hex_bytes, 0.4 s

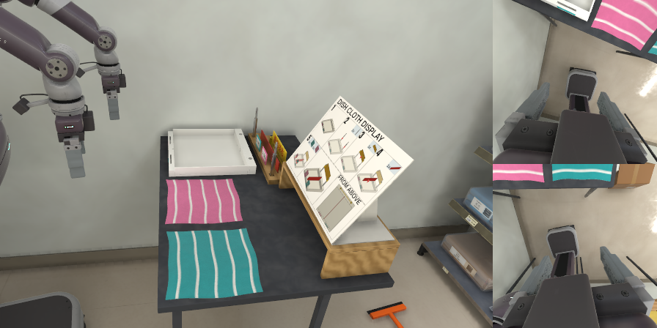R -347 446 692, 0 100 0, 36 0 -93, 94. L -393 484 1075, 0 100 0, 36 0 -93, 94. Base. Camera 767, 5 52 85, 100 -9 0

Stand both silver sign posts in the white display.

80C7FE80480080080000080C7FE805800800800000B858747DD
